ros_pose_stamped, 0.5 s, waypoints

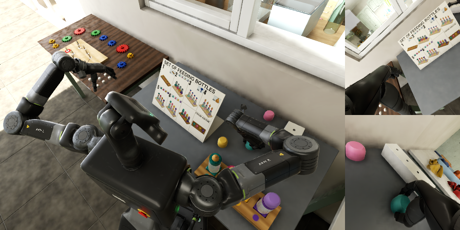R 445 -319 24, 0 0 -100, 8 -100 0, 42, tips 15 19 124, 25 75 125, 5 76 125, -10 41 58, -21 40 52. L 330 433 293, 0 -1 -100, -94 34 0, 96, tips 15 12 123, 21 -106 124, 4 -106 125, -13 -107 122, -28 -104 102. Base. Camera -123 -254 974, 49 33 -81, 45 -89 -10
right_pose: {position: {x: 0.4447, y: -0.3187, z: 0.0244}, orientation: {x: 0.999, y: 0.041, z: 0.000, w: 0.001}}
right_gripper: {position: 0.0416}
right_thumb: {thumb_x: 0.0148, thumb_y: 0.0186, thumb_z: 0.1241}
right_index: {index_x: 0.0246, index_y: 0.0747, index_z: 0.1250}
right_middle: {middle_x: 0.0054, middle_y: 0.0756, middle_z: 0.1249}
right_ring: {ring_x: -0.0096, ring_y: 0.0410, ring_z: 0.0579}
right_little: {little_x: -0.0210, little_y: 0.0397, little_z: 0.0525}
left_pose: {position: {x: 0.3300, y: 0.4334, z: 0.2933}, orientation: {x: 0.575, y: -0.818, z: 0.003, w: 0.001}}
left_gripper: {position: 0.0960}
left_thumb: {thumb_x: 0.0151, thumb_y: 0.0120, thumb_z: 0.1231}
left_index: {index_x: 0.0211, index_y: -0.1057, index_z: 0.1242}
left_middle: {middle_x: 0.0040, middle_y: -0.1062, middle_z: 0.1253}
left_ring: {ring_x: -0.0125, ring_y: -0.1069, ring_z: 0.1215}
left_little: {little_x: -0.0281, little_y: -0.1044, little_z: 0.1022}
base: {forward: 0.0000, left: 0.0000, turn_left: 0.000}

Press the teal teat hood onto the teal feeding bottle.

right_pose: {position: {x: 0.4288, y: -0.3082, z: 0.1070}, orientation: {x: 0.955, y: 0.295, z: 0.000, w: 0.001}}
right_gripper: {position: 0.0270}
right_thumb: {thumb_x: 0.0174, thumb_y: 0.0516, thumb_z: 0.1138}
right_index: {index_x: 0.0224, index_y: 0.0575, index_z: 0.1211}
right_middle: {middle_x: 0.0053, middle_y: 0.0583, middle_z: 0.1197}
right_ring: {ring_x: -0.0106, ring_y: 0.0419, ring_z: 0.0562}
right_little: {little_x: -0.0211, little_y: 0.0407, little_z: 0.0517}
left_pose: {position: {x: 0.3301, y: 0.4334, z: 0.2932}, orientation: {x: 0.575, y: -0.818, z: 0.003, w: 0.000}}
base: {forward: 0.0001, left: 0.0000, turn_left: 0.000}
